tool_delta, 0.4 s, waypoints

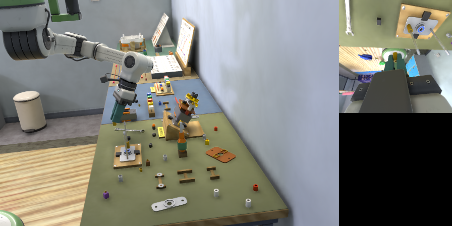R -236 485 1084, -41 89 -18, 41 1 -91, 12. Base. Camera 608, -2 40 92, 100 6 0

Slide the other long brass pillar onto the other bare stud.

R474614444501500504488 B500500500
